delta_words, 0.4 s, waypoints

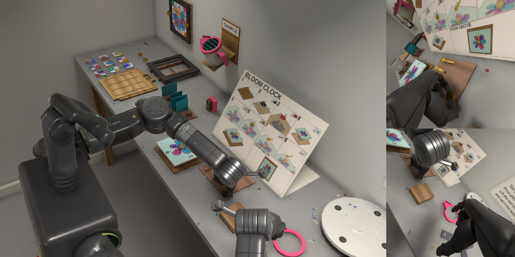R 174 846 574, 0 100 0, 56 0 83, 61, tips 15 -5 125, 15 99 125, 6 43 74, -10 41 65, -21 39 59. L 122 965 857, 0 100 0, 1 0 -100, 9, tips 17 -29 107, 18 -63 108, 7 -44 66, -10 -40 59, -21 -40 54. Base. Camera 979, 0 63 78, 100 0 0

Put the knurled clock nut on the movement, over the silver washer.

R right 0 open 1t500499500i500500499m500500500r500500499l500500500 L right 1 up 3 close 9t500497498i501504498m500499498r500499498l500499498 B500500500
